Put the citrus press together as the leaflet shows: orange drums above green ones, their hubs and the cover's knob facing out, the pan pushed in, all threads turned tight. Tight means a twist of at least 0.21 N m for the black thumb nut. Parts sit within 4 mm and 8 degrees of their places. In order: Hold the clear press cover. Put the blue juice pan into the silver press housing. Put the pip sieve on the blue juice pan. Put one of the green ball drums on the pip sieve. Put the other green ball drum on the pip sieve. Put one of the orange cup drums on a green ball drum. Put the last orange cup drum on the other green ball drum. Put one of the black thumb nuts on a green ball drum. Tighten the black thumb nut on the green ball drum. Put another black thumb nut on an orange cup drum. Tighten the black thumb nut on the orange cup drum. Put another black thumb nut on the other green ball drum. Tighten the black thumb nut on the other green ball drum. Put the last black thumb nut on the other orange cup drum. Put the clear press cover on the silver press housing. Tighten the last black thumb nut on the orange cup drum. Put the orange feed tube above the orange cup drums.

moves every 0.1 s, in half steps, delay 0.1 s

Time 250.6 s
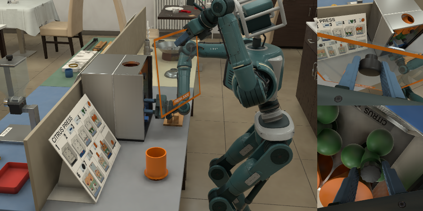C524 R474691674401499512491577437041e536634716 L518591588441568543559501580035e577621546

R500500500615502485500e499502503
R500500500617500484500e504490486
R500500500616500486500e506486478
R502498499586500491500
R500500500538502495500
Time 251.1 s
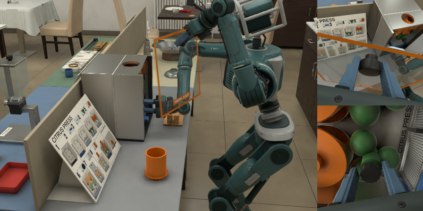C524 R475691674401499512504592540041e537632714 L518591588441568543559501580035e577622546

R500500500
R500500500500500500500
R501500502500500500460
hold
R500498500
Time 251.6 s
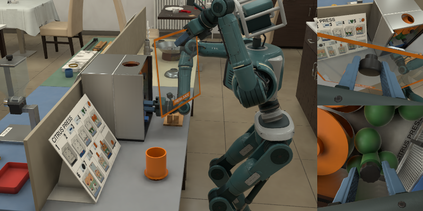C524 R475691674401499512506583555039e538631712 L518591588441568543559501580035e577622546

Re498502505
hold
R500500500470500503500
R500500500423498510500
R500498500393498513500e489528538
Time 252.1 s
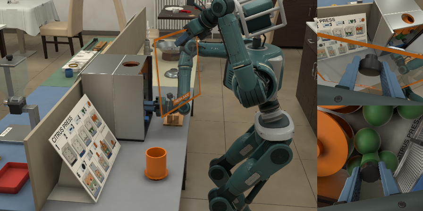C524 R475691674401499513505588548031e537632713 L518591588441568543559501580035e577622546

R500498500385498515500
R500498500385498515500
R500498500385498515500
R500498500383498516500
R500496500383498516500
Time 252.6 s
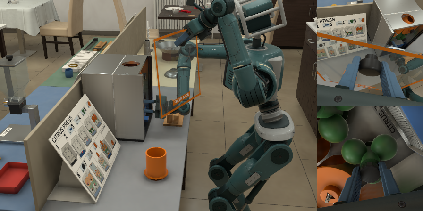C524 R475691674401499513493585448031e535637719 L518591588441568543559501580035e577622546

R500496500385498515500
R500496500383498516500
R501496502383498516500
R499496503382498517500
R499496503383498516500
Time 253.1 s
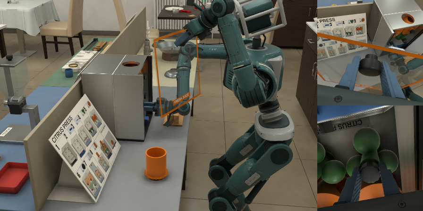C524 R474691674401500513488491401031e535637718 L518591588441568543559501580035e577622546

R499496503383498516500
R499496503383498516500
R499496503385498515500
R500496504386500517500
R500498504383500516500
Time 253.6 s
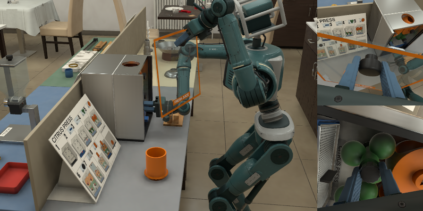C524 R474691674401500512496407463031e535636719 L518591588441568543559501580035e577622546

R500498504383500516500
R500498504383500516500
R500498504383500516500
R500498504385500515500
R499498503382500517500
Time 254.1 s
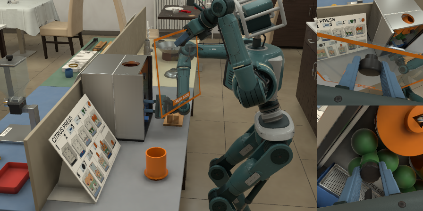C524 R474691674401499512508424565031e535636719 L518591588441568543559501580035e577622546

R500498500545500496500e500498500
R500500500593500487500
hold
hold
hold
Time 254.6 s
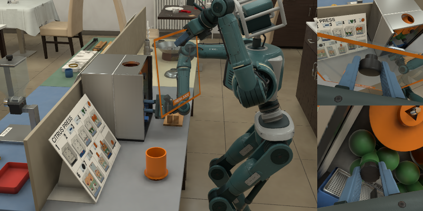C524 R474691674401499512508426567030e535636719 L518591588441568543559501580035e577622546

R501500502471500502500
R501500502448500506500
R501500502459500504500
hold
hold
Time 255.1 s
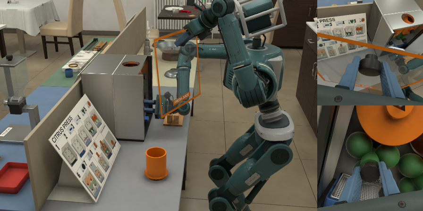C524 R474691674401499512510444582030e535636719 L518591588441568543559501580035e577622546

hold
hold
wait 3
R501500502476500502500
R501500502455500504500
R501500502465500503500
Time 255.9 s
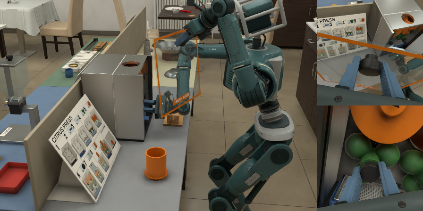C524 R474691674401499511511454588030e535636719 L518591588441568543559501580035e577622546

R501500502485500501500
hold
hold
R501500502496500500521
hold
hold
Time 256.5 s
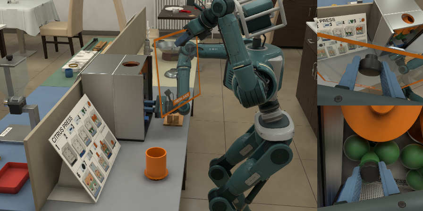C524 R474691674401499512511463592031e536636719 L518591588441568543559501580035e577622546

hold
hold
hold
R504500500
R526500497502500499500
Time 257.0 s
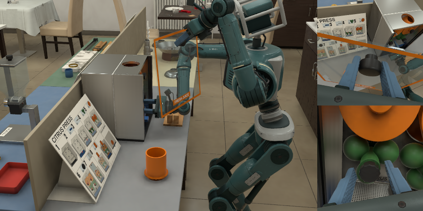C524 R474691674401499512511464593051e535636719 L518591588441568543559501580035e577622546

R549498494e503488489
R553498493503500501500
R543500495
R524500498502500499500
hold
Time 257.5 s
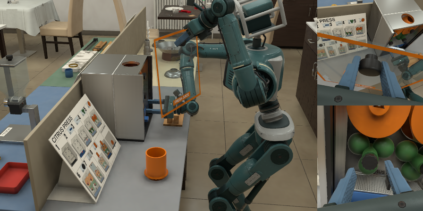C524 R485691673401499511511462592051e536635717 L518591588441568543559501580035e577622546

hold
hold
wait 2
R499500498
hold
hold
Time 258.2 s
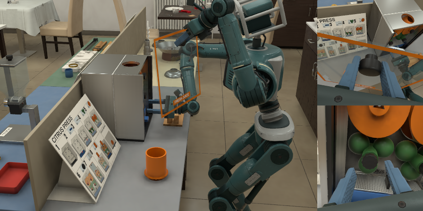C524 R485691673401500511511462592051e536635717 L518591588441568543559501580035e577622546

hold
R509502509503500494500
R518506524508500486500
R530512554516500475500
R538516582521498463500
R539518595524494457500e510434581
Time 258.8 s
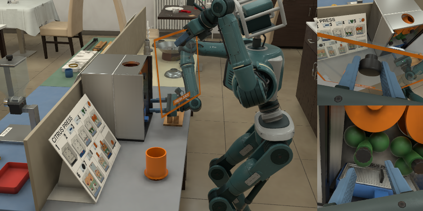C524 R489693679401509512506455589051e536631722 L518591588441568543559501580035e577622546

R538516598524492457500e519428585
R537516601524490457500e529428587
R535516602523488455500e540432594
R534514603523486455500e550452621
R534514603522486456500e562476642
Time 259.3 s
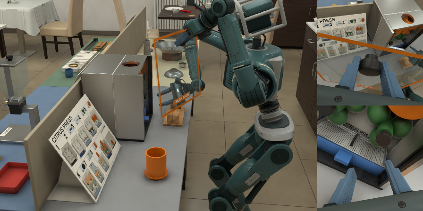C524 R499697706412545510477439576051e542612746 L518591588441568543559501580035e577622546

R534514603519482455500e578490642
R535514602519480455500e590492631
R533512598516478459500e597506618
R535514597514476458500e602526611
R535518597514476458500e600542598
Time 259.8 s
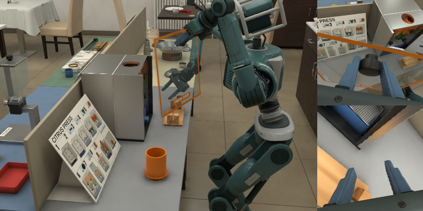C524 R508701733435576508441443558051e564609782 L518591588441568543559501580035e577622546

R534520595512474459500e590550576
R537524596510472460500e583550559
R541530596509470458500e569554546
R545536594506468458500e556560535
R547542590504468457500e539560524
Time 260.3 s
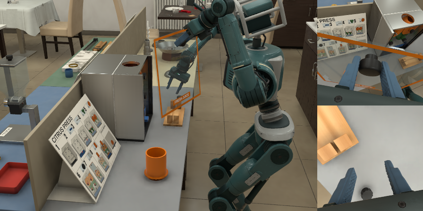C524 R518707759467594504412468535051e588623802 L518591588441568543559501580035e577622546

R544542576502472462500e525550516
R537540559500478470500e508538507
R526530538500484479500e502524504
R513520520500490488500e496512500
R507510508e498506501
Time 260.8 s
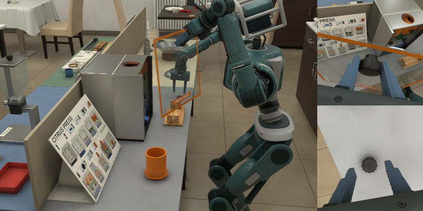C524 R528717777497600500401497513051e594635806 L518591588441568543559501580035e577622546

Re497502499
R500500500500500500500
hold
hold
R500508500
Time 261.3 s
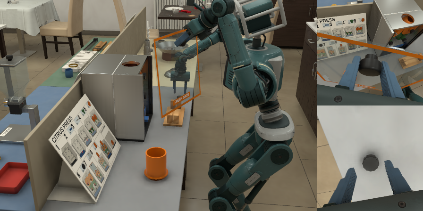C524 R529718778500600500401500511051e594635806 L518591588441568543559501580035e577622546

R498516501e496510500
R499524503502500499500e490518499
R499530503e490518499
R498528501500500500500e490518499
R499524503e498516501
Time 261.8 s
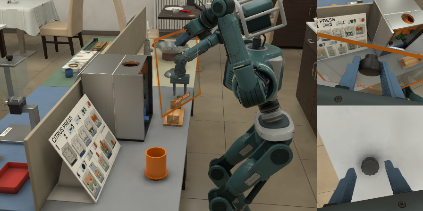C524 R529723778500600500401500511051e592638806 L518591588441568543559501580035e577622546

R501518502e501512502
R500512500e497510499
R500506500e497506499
hold
hold
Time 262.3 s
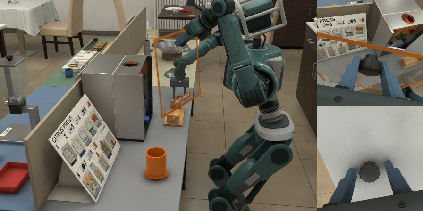C524 R529728779500600500401500511051e592641806 L518591588441568543559501581035e577622546

hold
R500500500500500500460
R500500500500500500460
R500500500500500500460
R500500500500500500461
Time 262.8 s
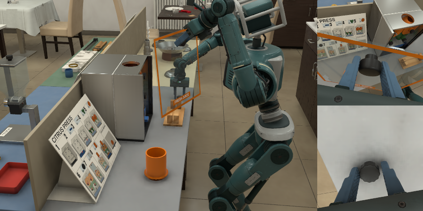C524 R529728779500600500401500511034e592641806 L518591588441568543559501580035e577622546

hold
hold
hold
R496488497500496504500
R490474494501492511500
R477456479503486521500
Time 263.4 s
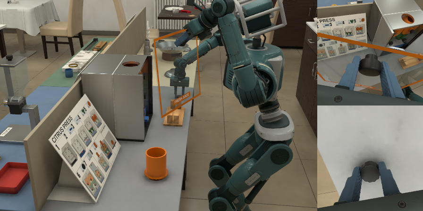C524 R528726778498600500400498509030e592641806 L518591588441568543559501580035e577622546

R463442458505480529500
R456438440508478535500
R452442426511476537500
R453446414512474539500
R456450412515474540500e459484488
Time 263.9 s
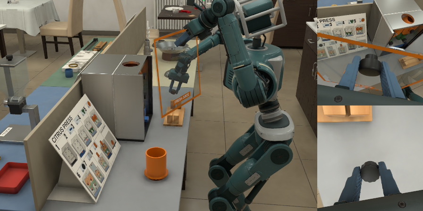C524 R517711763468595504406469488030e593639806 L518591588441568543559501581035e577622546

R459452409517476539500e444484481
R462454407517478539500e433486473
R464456406519478540500e424488466
R465454407521478539500e414490451
R465454407523480538500e409490443
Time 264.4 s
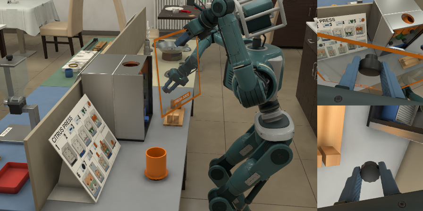C524 R507698738435576508428442461030e577635800 L518591588441568543559501580035e577622546

R466454405526482538500
R467456406526484538500
R466452405527486537500
R468452408529488536500
R469450405530490538500e428476382
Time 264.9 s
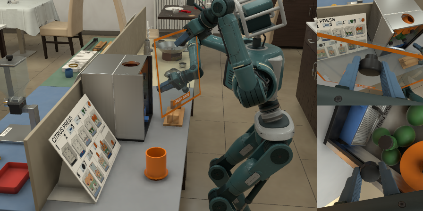C524 R498686712412545511458435437030e552633779 L518591588441568543559501581035e577622546

R469450405530492538500e441448364
R468448408532492537500e460430349
R469448410531494535500e480430344
R468448408527496533500e500436342
R470456421519498522500e513450379
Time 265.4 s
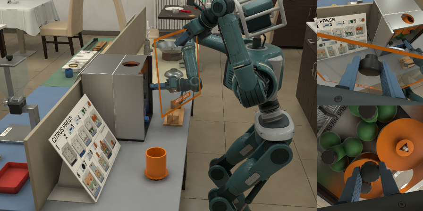C524 R489672687401508513485446417030e538620742 L518591588441568543559501580035e577621546

R474464432510500510500e513474420
R480476456
R486486475
R491494489
hold
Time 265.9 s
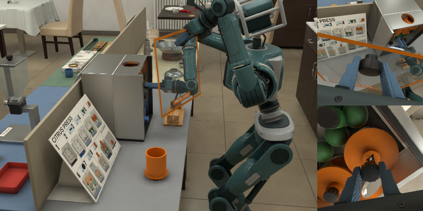C524 R483664674401500513489451414030e541613722 L518591588441568543559501580035e577622546

hold
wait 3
R500500500
R496500500
R491500500
R489502501
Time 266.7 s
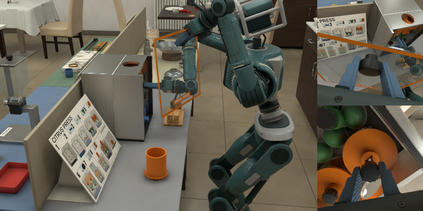C524 R482664673401500513489451414030e540614722 L518591588441568543559501580035e577622546

R489500501
R488500502
R489500501
R491500500
R492498502
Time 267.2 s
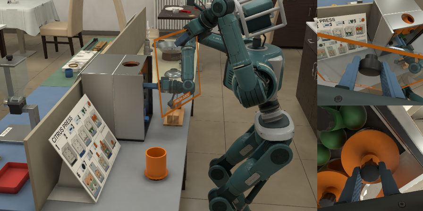C524 R479665674401500513489451414030e540614722 L518591588441568543559501580035e577622546

R492498502
R492498502
R492500502
R492500502
R490500503
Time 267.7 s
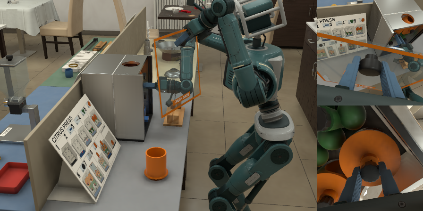C524 R477665674401500513489451414030e540614723 L518591588441568543559501580035e577622546

R489500501
hold
R500500500500500500500
hold
hold
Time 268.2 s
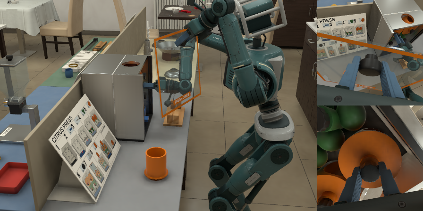C524 R476665674401500512489451414030e540615723 L518591588441568543559501580035e577622546

hold
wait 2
R498498501457500505500
R498498501414500511500
R497498504399500515500e488528525
R497498504394500515500e497508506
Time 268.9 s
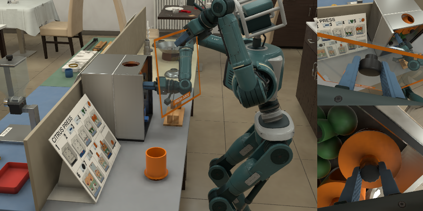C524 R476665674401500512492427432030e538619727 L518591588441568543559501580035e577622546

R497500504396500514500e500500500
R497500504396500514500e500502500
R497500504396500514500e500502500
R497500504396500514500e500502500
R497500504398500513500e500500500
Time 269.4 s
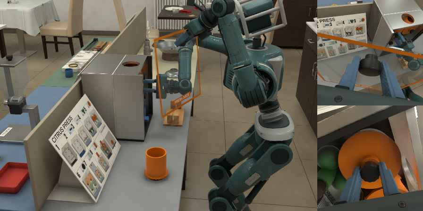C524 R476664674401500512503403524030e538620728 L518591588441568543559501580035e577622546

R497500504398500513500e499502498
R497500504396500514500e499502503
R497500504394500515500e498506501
R496502502396500514500e499502498
R496502502398500513500e498506501
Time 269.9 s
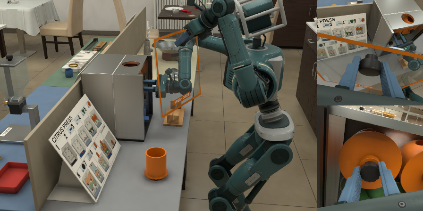C524 R476664674401500512512466593030e538620728 L518591588441568543559501580035e577622546

R496502502396500514500e497510506
R496502502404500512500e494520515
R496502502440500508500
R496502502479500503500
hold
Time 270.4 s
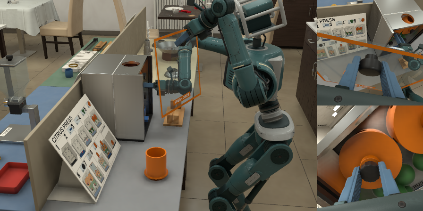C524 R476664674401500512511547588030e537623731 L518591588441568543559501580035e577622546

hold
R500500500
hold
hold
hold
R500500500500500500512
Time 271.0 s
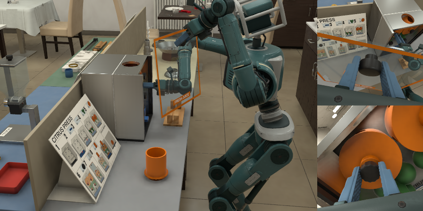C524 R476664674401500512511549587030e537624731 L518591588441568543559501580035e577622546

hold
hold
hold
R500500500518500499500
R498502501562500493500
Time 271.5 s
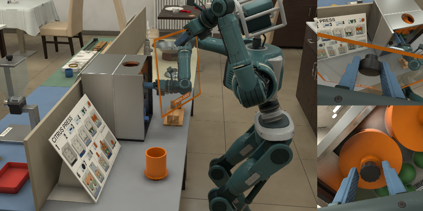C524 R475664674401500512511549587042e537624731 L518591588441568543559501580035e577622546

R498500501600500486500e519446455
R500498500615502485500
R502500499616502486500
R500500500615500485500e519470464
R500500500615500485500e509486488
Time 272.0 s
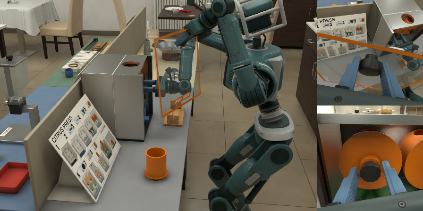C524 R475665674401499513512465593042e541612720 L518591588441568543559501581035e577622546

R501500502615500485500e500500500
R501500502615500485500e497502504
R500500500615500485500e497502504
R502500499618500485500e501500497
R500498500616500486500e502498499
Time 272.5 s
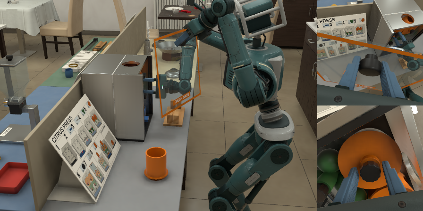C524 R475665674401500512502401512042e542611718 L518591588441568543559501580035e577622546

R500498500618500485500e500500500
R501500502618502485500e499502503
R501500502616502486500e500500500
R500500500617500484500e501498497
R500500500617500484500e500498500
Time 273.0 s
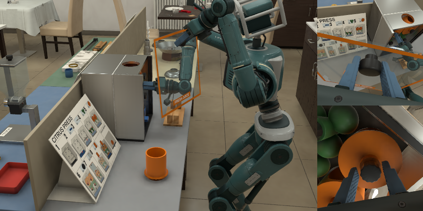C524 R475665674401499513490445417042e542611718 L518591588441568543559501580035e577622546

R500500500616500486500e498504501
R500500500616500486500e497504504
R500500500615500485500e498502505
R500500500615500485500e502498499
R500500500618500485500e503498496
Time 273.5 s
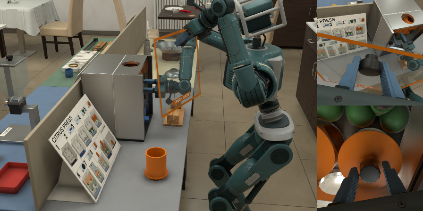C524 R475665674401499512489549414042e542611719 L518591588441568543559501580035e577622546

R502498499616500486500e499502498
R501498502616502486500e498502501
R501500502616502486500e501498497
R502502499615500485500
R502500499598500487500e523472460
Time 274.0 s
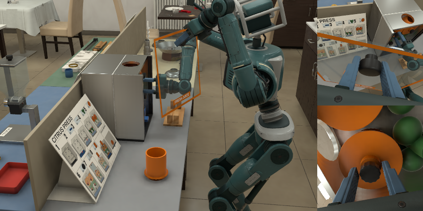C524 R475665674401499513500600505042e543610718 L518591588441568543559501580035e577622546

R502498499553500493500
hold
hold
hold
R500500500500500500460
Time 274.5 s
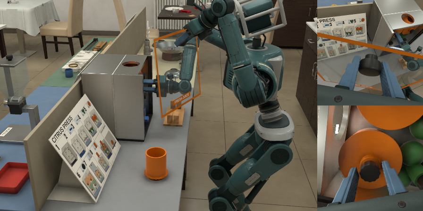C524 R475665674401499512506587548042e546607713 L518591588441568543559501580035e577622546

R500500500500500500460
R500500500500500500464
hold
R500500500481500503500
R500500500436500508500
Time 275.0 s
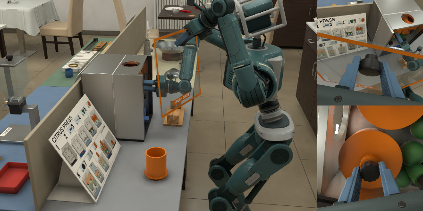C524 R475665674401499512506587548031e546607713 L518591588441568543559501580035e577622546

R501500502399500512500
R499500503387500514500e468550559
R499500503385500515500
R499500503385500515500e479544541
R499500503383500516500e490522519
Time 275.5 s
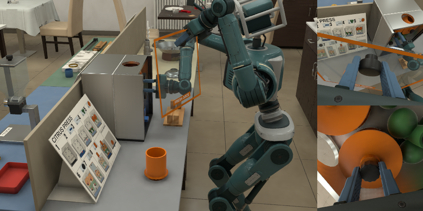C524 R475664674401499512495594465031e539617725 L518591588441568543559501580035e577622546

R499502503383500516500e497508506
R499502503383500516500e498506505
R499502503385500515500e499504503
R499502503382500515500e500500500
R498502501382500515500e501498497
